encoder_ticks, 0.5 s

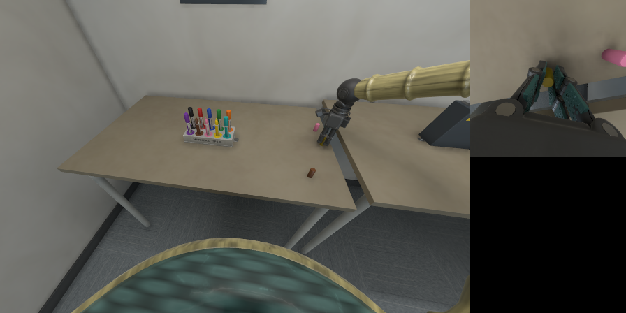R joints 134 41 31 100 -59 -62 -26, 760 -330 35, 0 0 -100, 87 -50 0, 16. Torso joints 449. Base. Camera 130 11 518, 68 10 -72, 14 -99 0
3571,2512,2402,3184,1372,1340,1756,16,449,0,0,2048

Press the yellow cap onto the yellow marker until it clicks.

3599,2465,2448,3201,1412,1311,1782,1,448,0,0,2048
